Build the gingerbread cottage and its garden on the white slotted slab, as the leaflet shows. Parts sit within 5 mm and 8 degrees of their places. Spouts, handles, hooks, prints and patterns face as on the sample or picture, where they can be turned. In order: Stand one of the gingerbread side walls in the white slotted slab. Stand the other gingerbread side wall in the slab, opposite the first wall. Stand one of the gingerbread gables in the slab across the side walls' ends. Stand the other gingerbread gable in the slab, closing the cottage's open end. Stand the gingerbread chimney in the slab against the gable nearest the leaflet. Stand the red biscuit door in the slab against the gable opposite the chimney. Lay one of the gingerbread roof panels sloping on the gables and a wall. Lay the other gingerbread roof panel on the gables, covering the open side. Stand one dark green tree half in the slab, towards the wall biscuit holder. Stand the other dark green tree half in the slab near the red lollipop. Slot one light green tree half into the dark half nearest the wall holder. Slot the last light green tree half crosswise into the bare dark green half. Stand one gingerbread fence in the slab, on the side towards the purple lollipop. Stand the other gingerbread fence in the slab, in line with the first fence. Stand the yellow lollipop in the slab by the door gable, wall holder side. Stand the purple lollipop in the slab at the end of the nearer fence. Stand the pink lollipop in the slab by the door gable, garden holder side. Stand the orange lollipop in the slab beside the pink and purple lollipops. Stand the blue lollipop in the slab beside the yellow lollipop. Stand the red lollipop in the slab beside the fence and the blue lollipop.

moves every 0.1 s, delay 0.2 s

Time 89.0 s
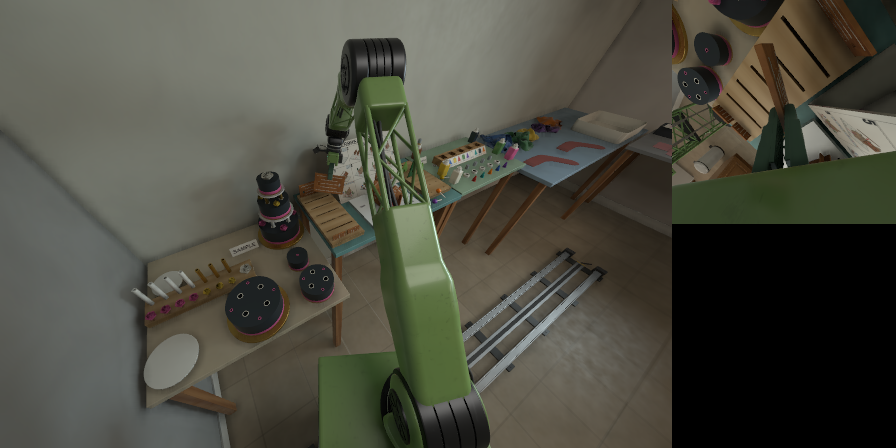C546 R495660475484595474503527596005e523533398

R527497492490516503500
R527497493491516502500
R528496493491516502500
R529496494491516503500
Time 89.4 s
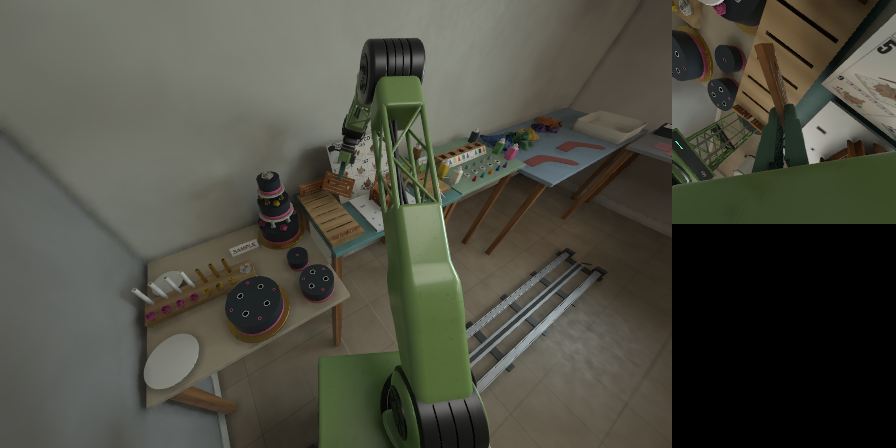C546 R506658471473590467525540588005e533533400

R531497496491516503500
R532495496491516503500
R532495497491516503500
R534495499490516503500
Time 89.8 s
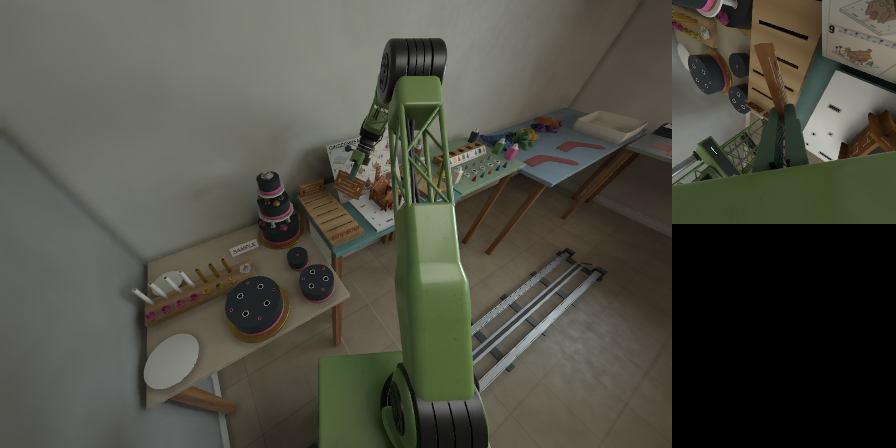C546 R520657469460584463543552574005e546533401

R536496501490516503500
R538498502491515503500
R539501503491515503500
R537506505491514502500
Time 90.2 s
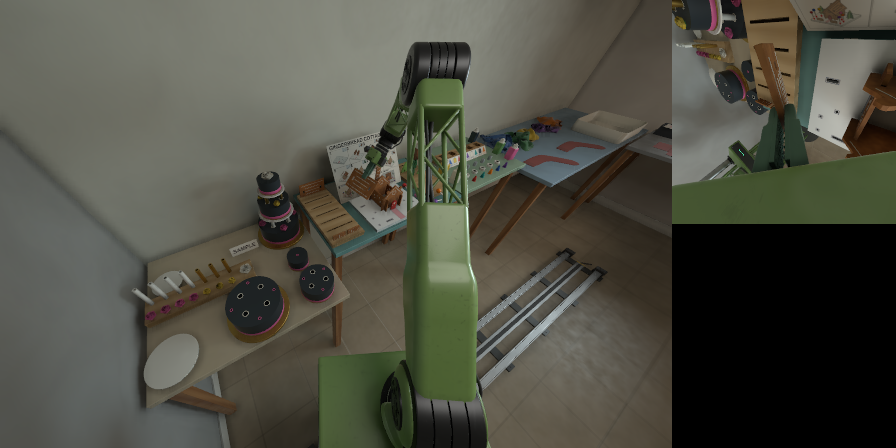C546 R535655469448577463555564554005e560535402

R534509506493511502500
R528510505496507502500
R522510505498504501500
R515510505
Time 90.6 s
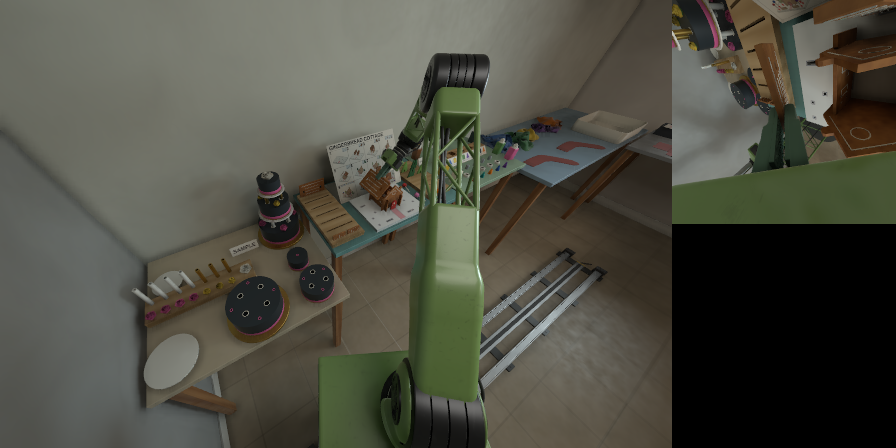C546 R550658472439571464561570537005e572542405

R509509504
R504506502
hold
R500499500
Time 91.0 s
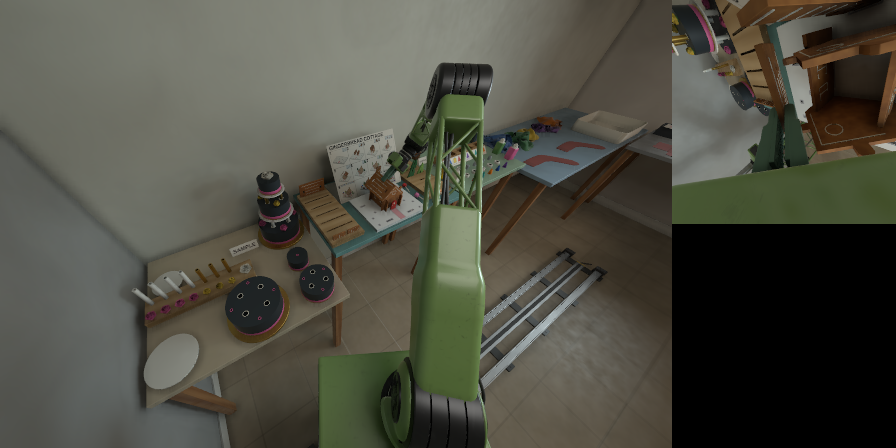C546 R554662473439571465561571535005e575545406

hold
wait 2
R501500501500499500500
R503502502
R504504503
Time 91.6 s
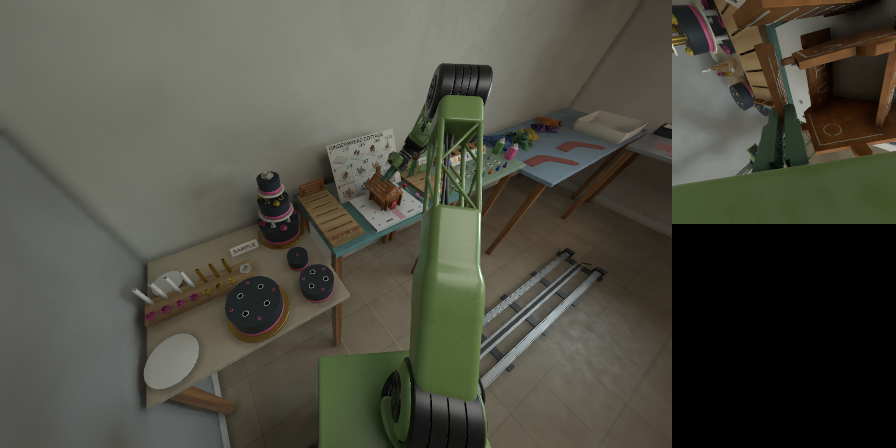C546 R554662473439571465561571536005e576545407

R505505503
R505506503
R505506503
R504505502
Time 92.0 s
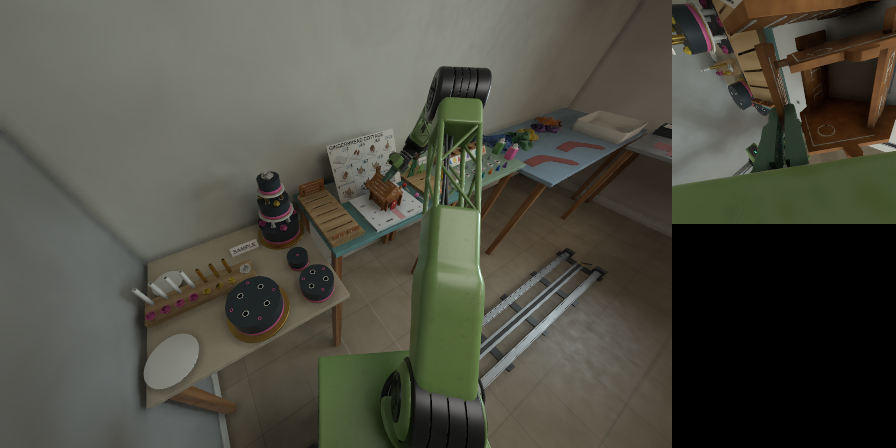C546 R556663474439571464561571536005e577548408

R503504502
R502502501
hold
hold
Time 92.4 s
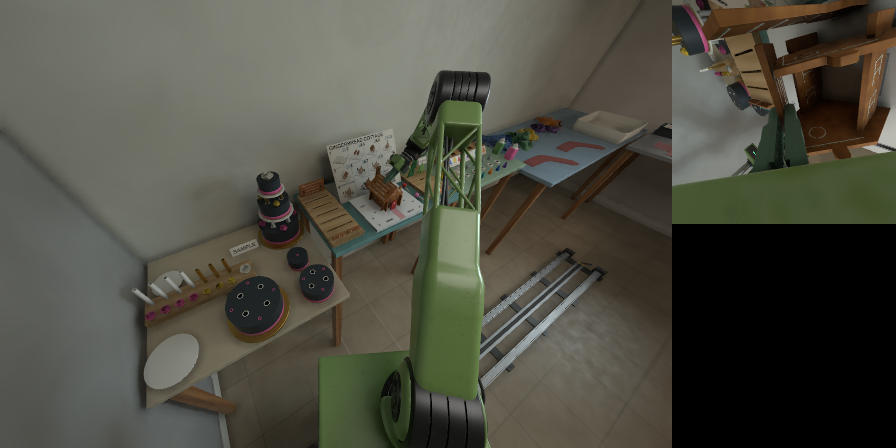C546 R558665475439571464561571536005e578550409

hold
R500500500500500500510
R500500500500500500509
hold
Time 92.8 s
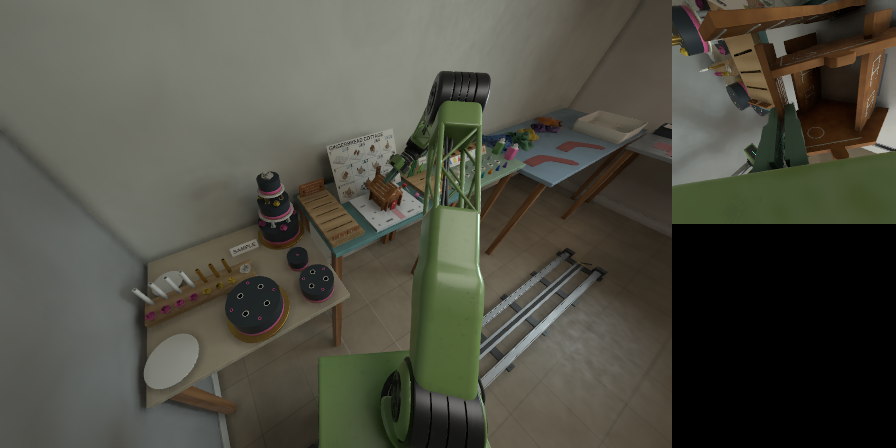C546 R558665475439571464561571536005e578550409

hold
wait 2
R501499501
R503497502
R505494503
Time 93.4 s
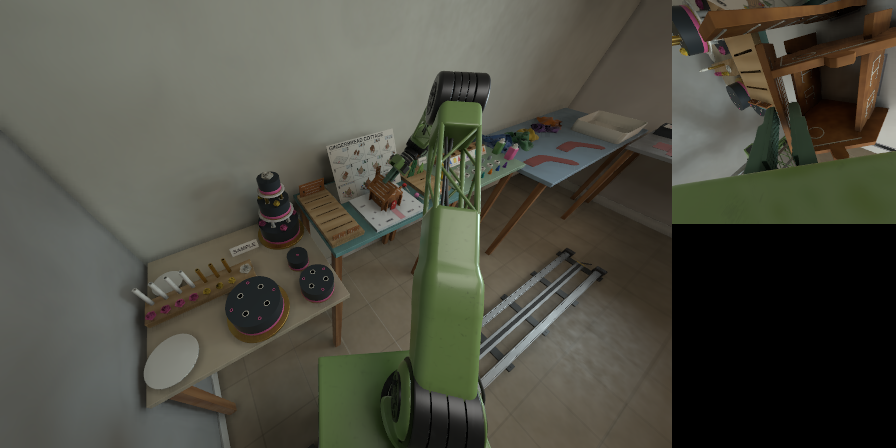C546 R558665475439571464561571536015e578550409

R507492504
R508490504
R507490505499500500511
R499489505
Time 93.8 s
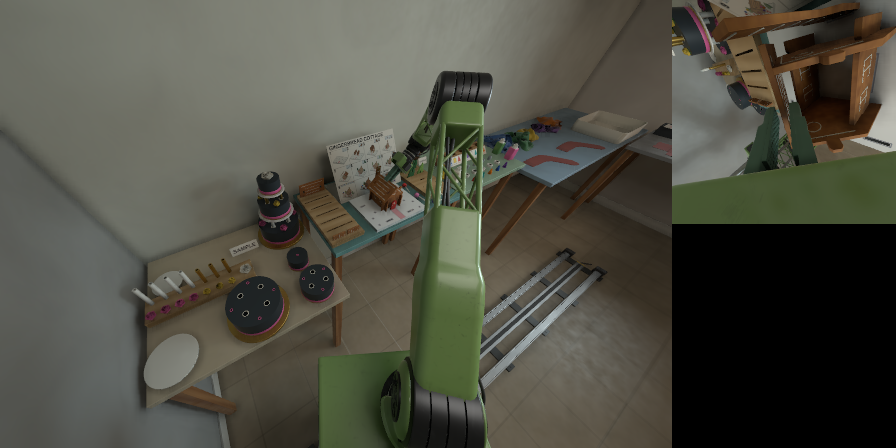C546 R561662477439571464561571536015e579549408

R490487505500501499500
R480482505500505497500
R473479506499510495500
R469479508498513494500
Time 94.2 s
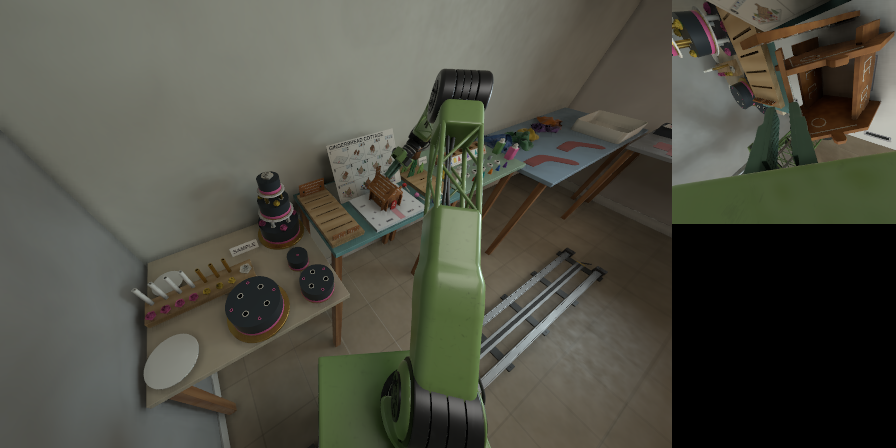C546 R557656479440572466564569534016e576546407

R467480507498515493500
R466482507499516492500
R465484506499517491500
R464488505498517491500
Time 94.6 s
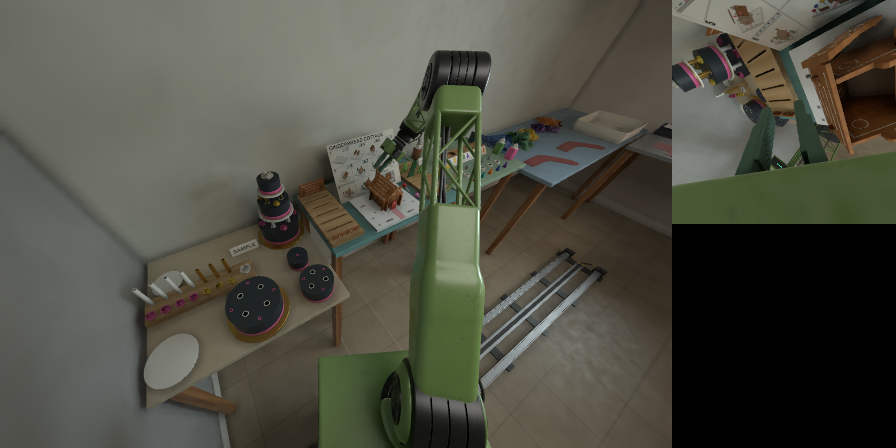C546 R543648482441577476576563517026e567536401

R464492503498516492500
R464496502498516492500
R463499501498516491500
R463502501498516491500
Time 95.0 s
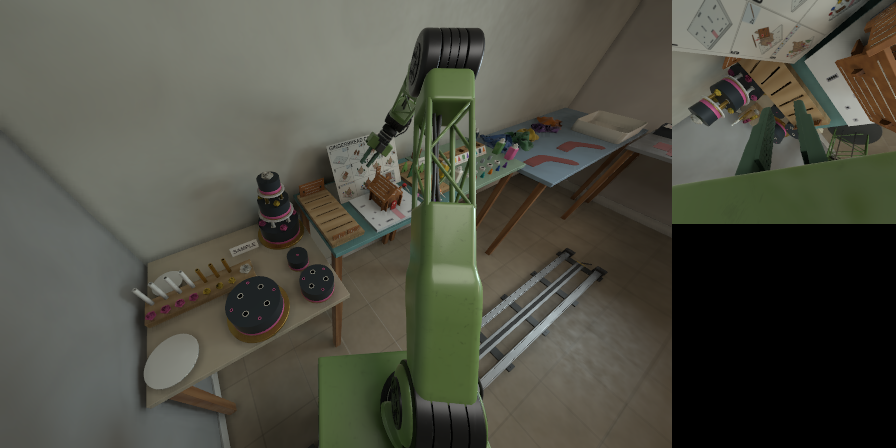C546 R528644484447584488585553495026e555527396

R464505501498516491500
R466508500498516491500
R466509500498516491500
R467511500498515491500
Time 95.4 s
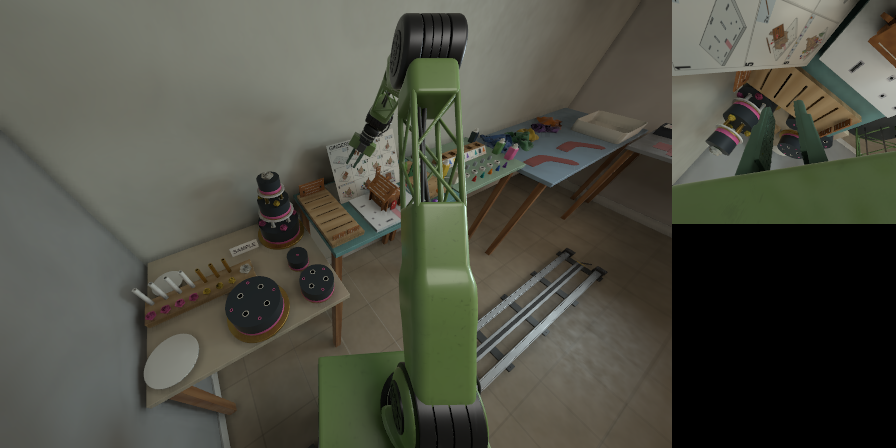C546 R512646484457590496587540472026e543522392

R467514501497515491500
R468515502497516491500
R469515503498516491500
R470516503498516491500
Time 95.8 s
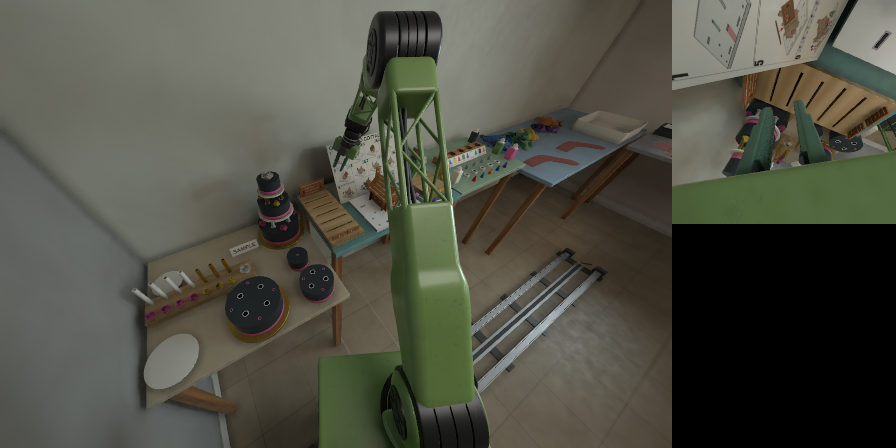C546 R498651484470595501583527451026e530523391

R471517505497516491500
R472518507497516491500
R472518509498516491500
R473518510498515491500
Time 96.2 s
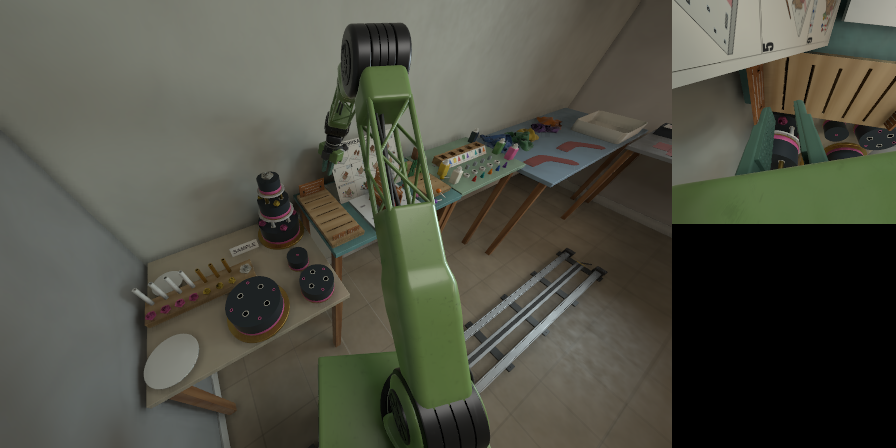C546 R487658486482598503573515434026e520526393

R475519511497515491500
R476519513497514492500
R476519513498511494500
R482516511499506496500
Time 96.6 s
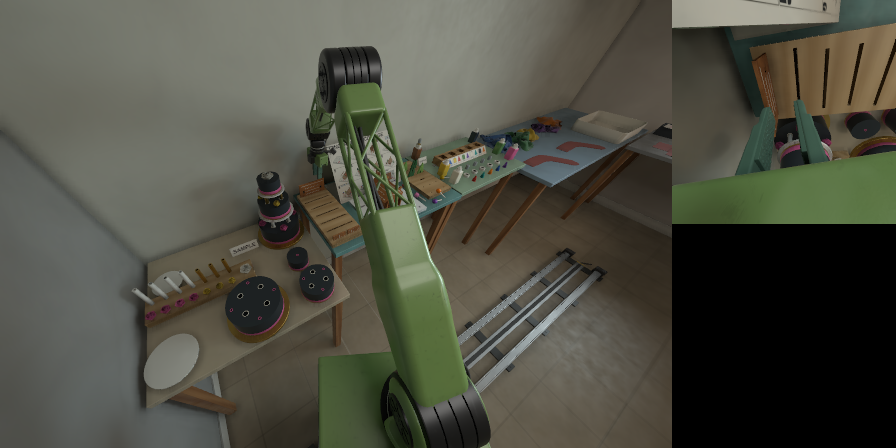C546 R474667491497600501556502417026e505539399

R488513508500503498500
R494511504
R498511501
R501507500
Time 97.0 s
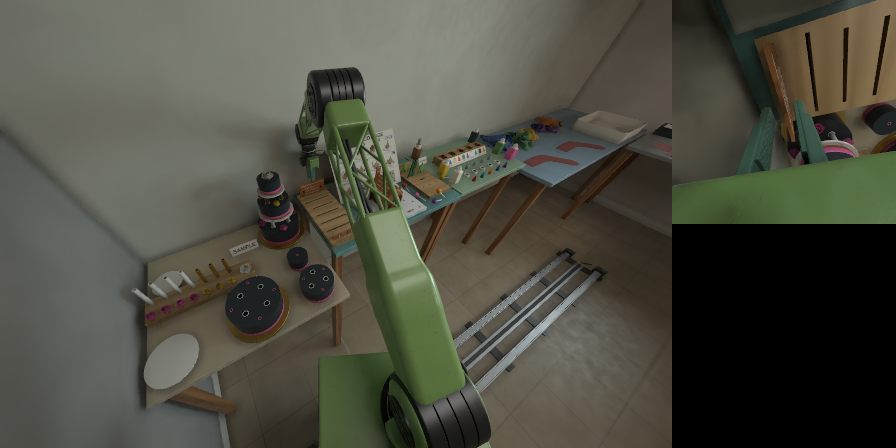C546 R468673495501600500550499414026e499548403

hold
hold
R500500500
R500501500
R500504500
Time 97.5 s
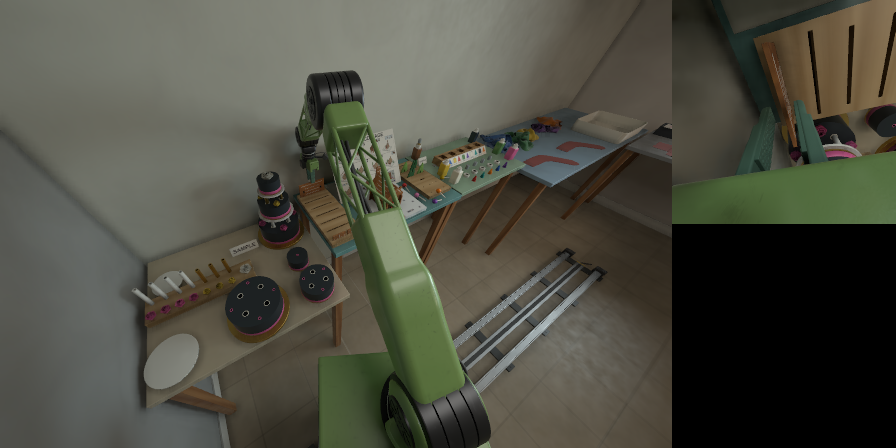C546 R468675495501600500550500414026e499548403

R500508500
R500512500
R500512500
R500509500
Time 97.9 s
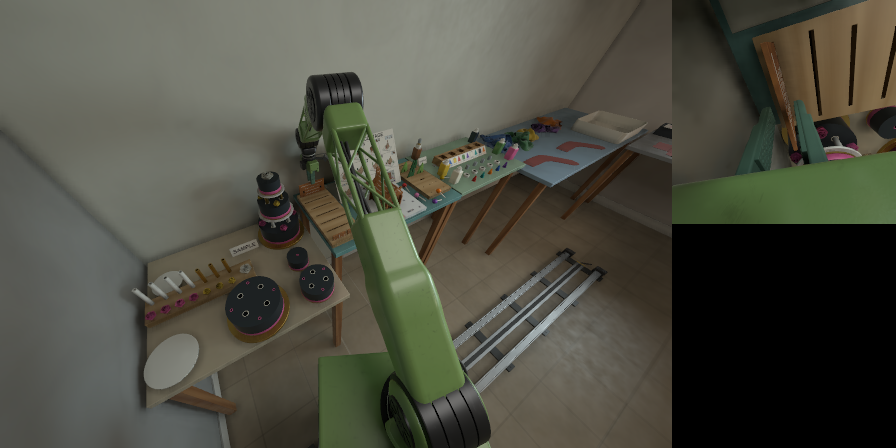C546 R468678495501600500550500414026e499550404

R500506500
hold
R500502500
R500501500500500501474
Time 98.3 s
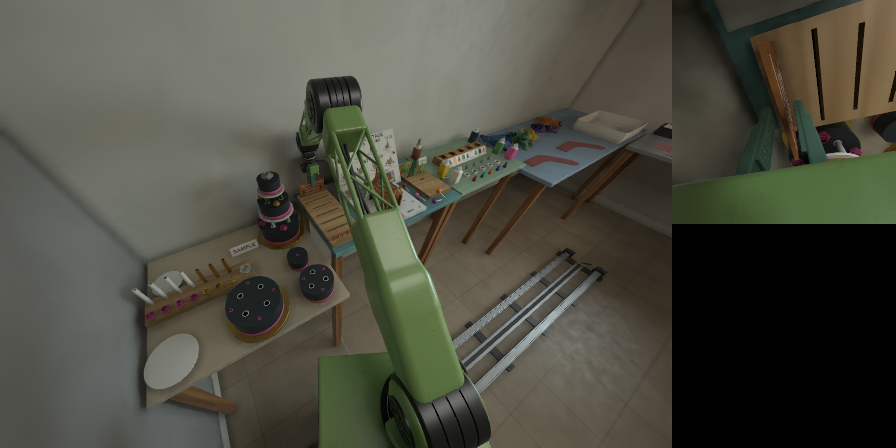C546 R468681495501600500550500414026e499552405

hold
R501499500500500500500
hold
R500500500
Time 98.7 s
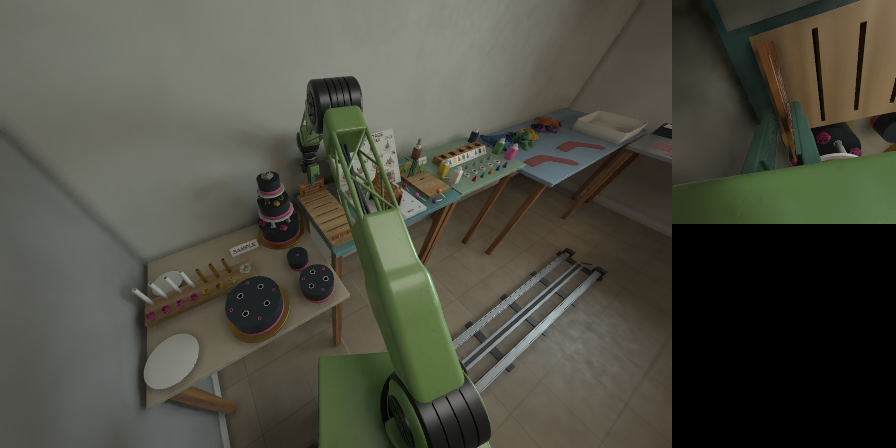C546 R468681495500600500550500414012e499552405

hold
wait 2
R500497500
R500493500
R500486500
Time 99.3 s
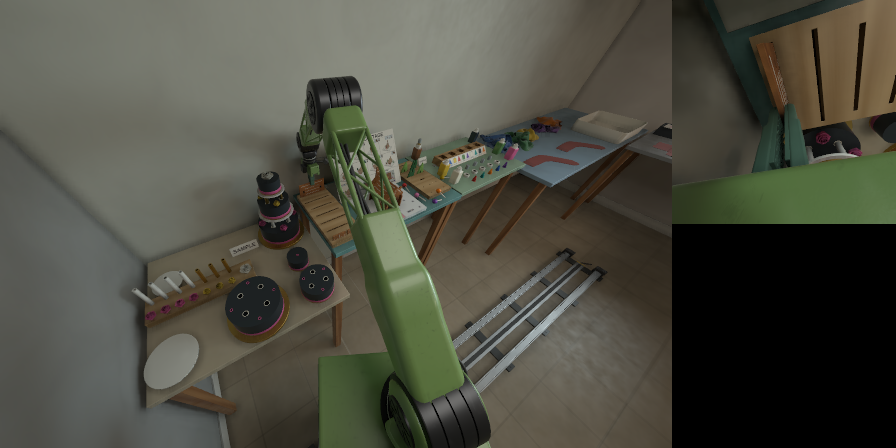C546 R468681495500600500551500414005e499552405

R500480499
R504473493500498499500
R509468485499496498500
R517466475497492497500
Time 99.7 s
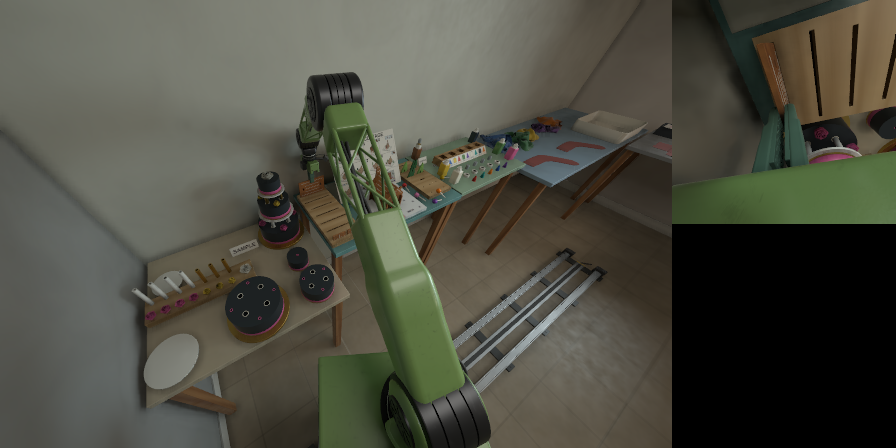C546 R468675495500600500551500414005e500549403

R524465469496487495500
R529467467495484494500
R532468466495483493500
R535471468495483492500
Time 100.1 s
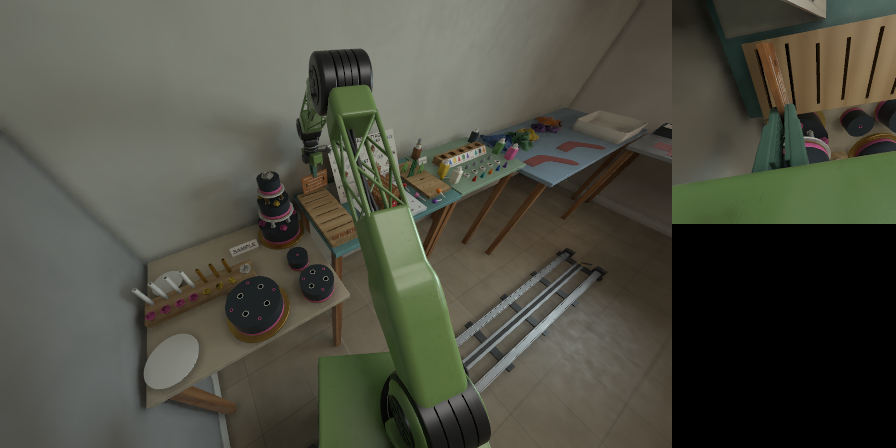C546 R477659483506600497563494422005e504531392

R538471469496483492500
R541473473496482492500
R545475477496482492500
R549477483496483492500
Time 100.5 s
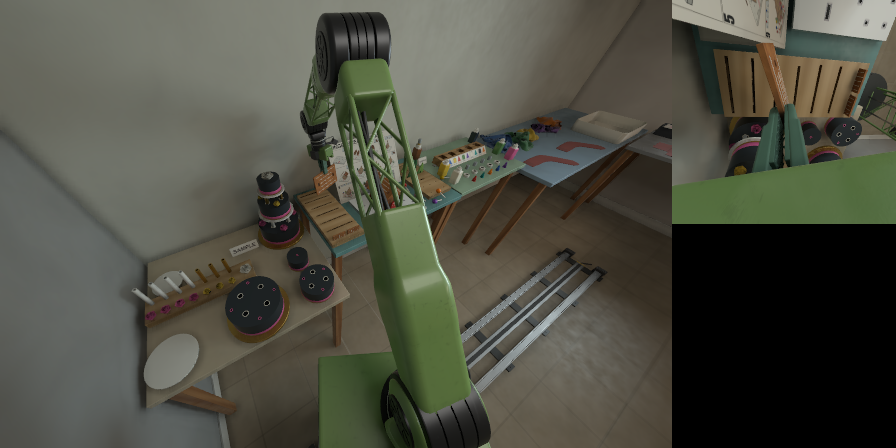C546 R490649471516598494577484439005e509521384

R552479488496483492500
R553482494497483491500
R554485499498483491500
R554488504498483491500
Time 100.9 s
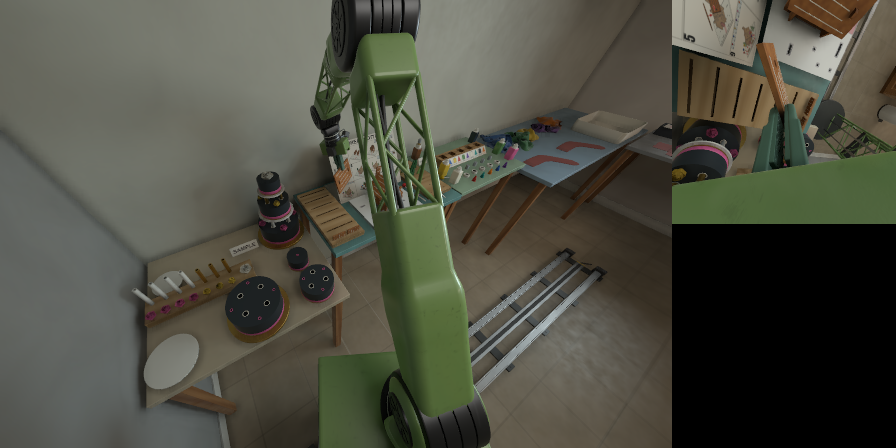C546 R510638464528596495588472462005e517510376

R554491508498483492500
R553495512498482492500
R552499514499482491500
R550503516500482492500
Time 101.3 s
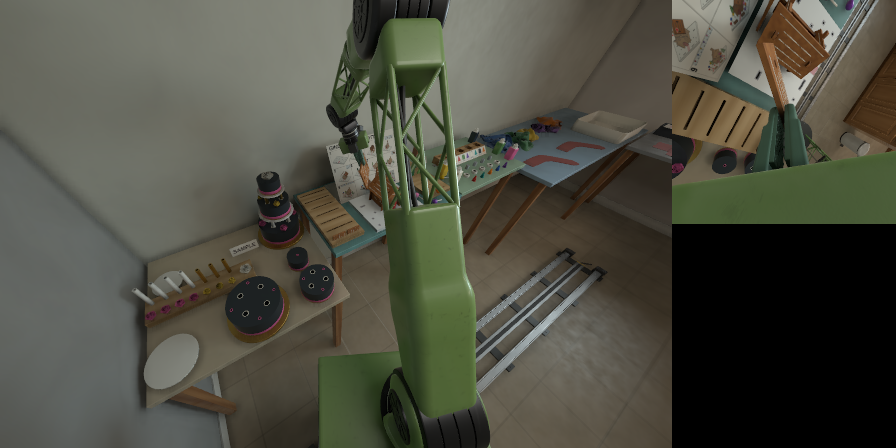C546 R536633465541591502590459488005e528506373

R547507518500482492500
R545514520499482492500
R540520521499482493500
R534526521500482494500
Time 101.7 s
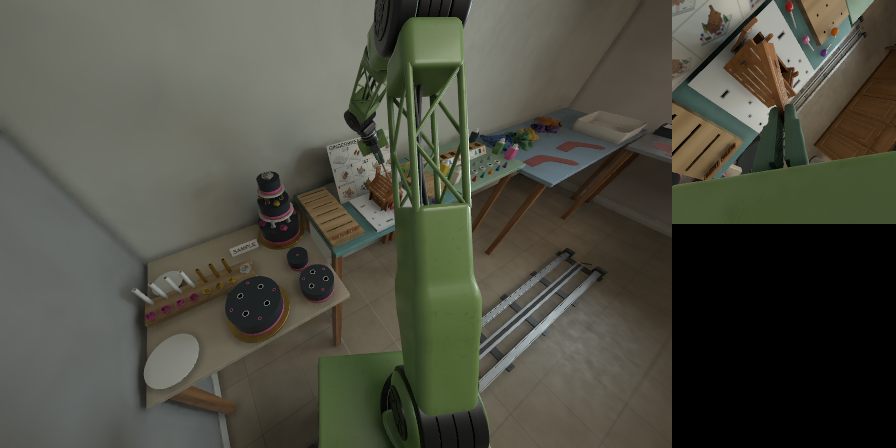C546 R555634471549586511586450510005e534506375

R529530520500483494500
R523535519500485495500
R517538519500488496500
R510531513500492498500
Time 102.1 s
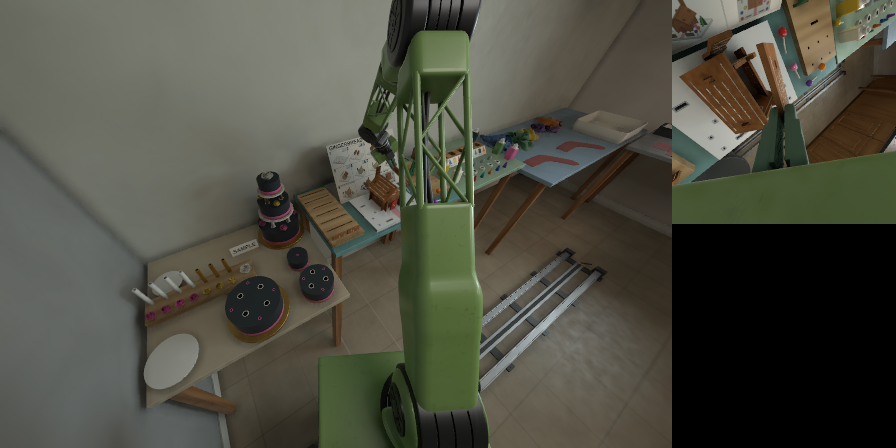C546 R571646481553581525574442534005e543514384

R503522507
R498514500
R494510497
hold
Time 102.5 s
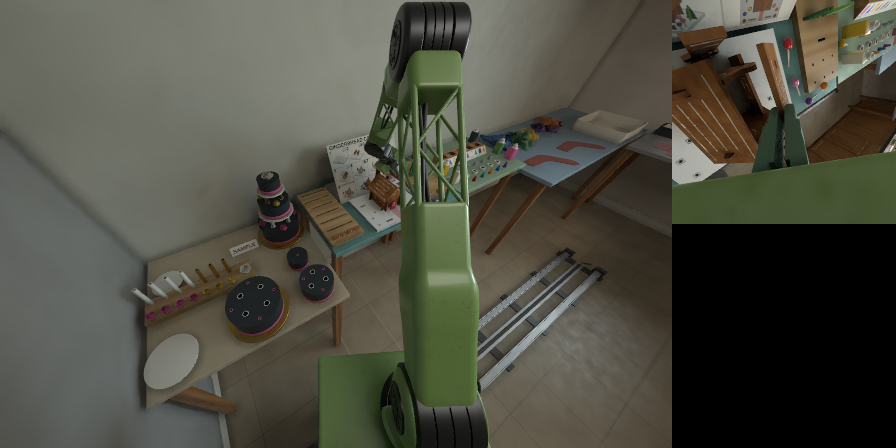C546 R575657485552580530569440541005e544520390

hold
R500500500
hold
hold
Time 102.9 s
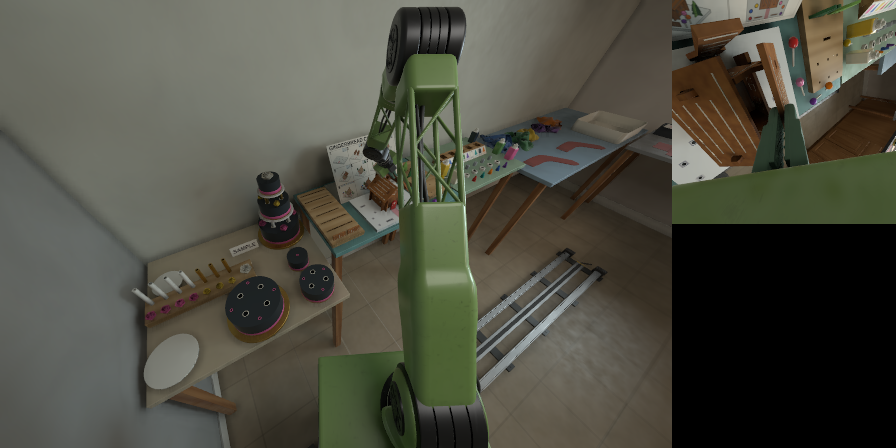C546 R574660484552580530569440540005e543521391

R499501500501499499500
R498502500
R497503499
R497503498
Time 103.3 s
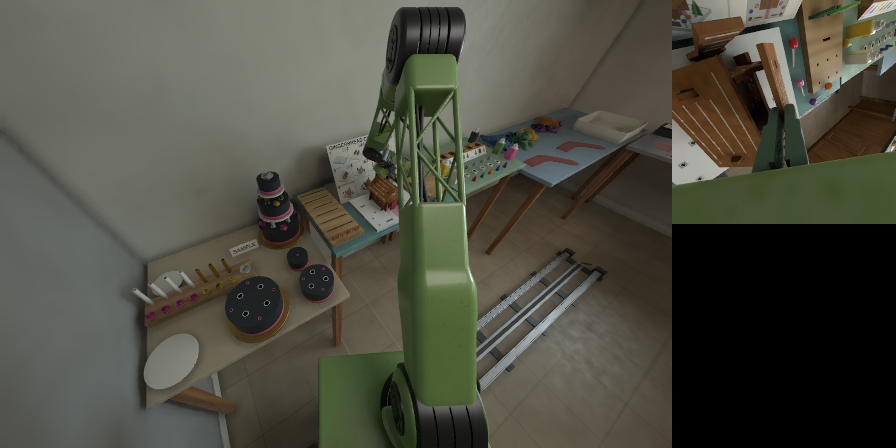C546 R573660484552579531568439540005e543521391

R497504498
R497504498
R497504498
hold
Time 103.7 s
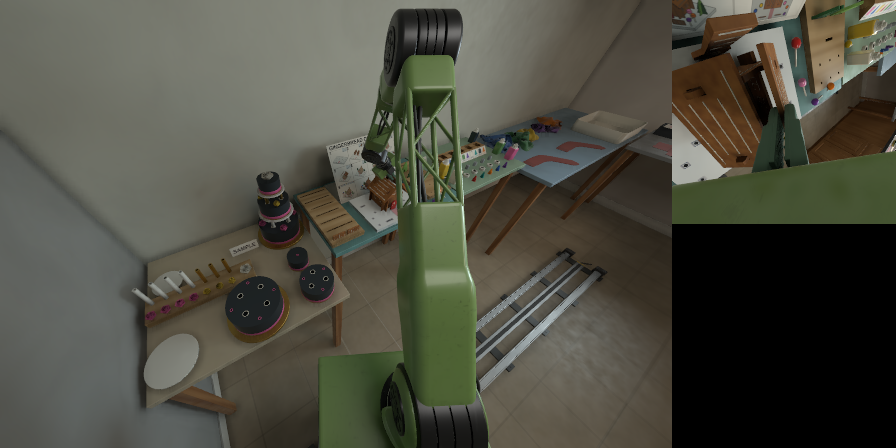C546 R572662484552579531568439541005e542521391

R499501499
hold
hold
hold
R500500500500500500510
